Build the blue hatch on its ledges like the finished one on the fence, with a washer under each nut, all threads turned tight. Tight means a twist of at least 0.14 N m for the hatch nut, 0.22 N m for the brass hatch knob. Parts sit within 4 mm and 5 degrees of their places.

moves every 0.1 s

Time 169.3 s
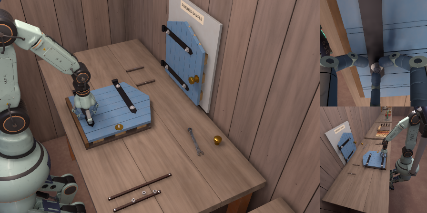C541 R420753524499600500599501483025t500481632i517509632m481514634e368626497

R493501491m502493498
R509500491m501497499
R518500492m500499500
R516500488
R513500483i498503501
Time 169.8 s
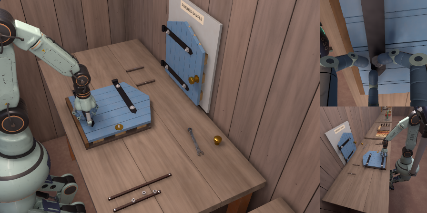C541 R423753520499600500599501483023t500481632i521505632m483509632e369626498

R512501488i494504500
R511501499i494501499
R504500512i498501499
R498500519
R503500521i501499500
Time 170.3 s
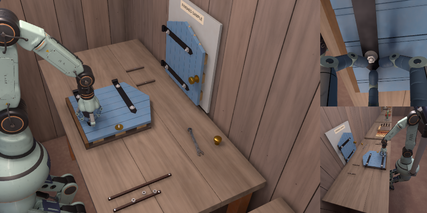C541 R426753520499600500599501483022t500480633i516510632m483509633e372627499

R511500522t500501500
R506501517
R494500509
R486500497
R484500489
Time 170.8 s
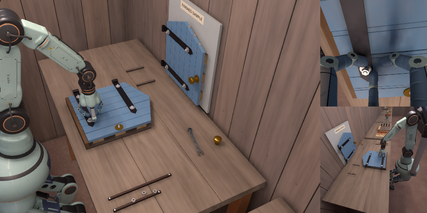C541 R426753526500600500599500483022t500481633i516509633m484510632e373627500

R482500492
R478501497m498497501
R481501495500501501500m498491500
R493501491m502493498
R508501490m501497499
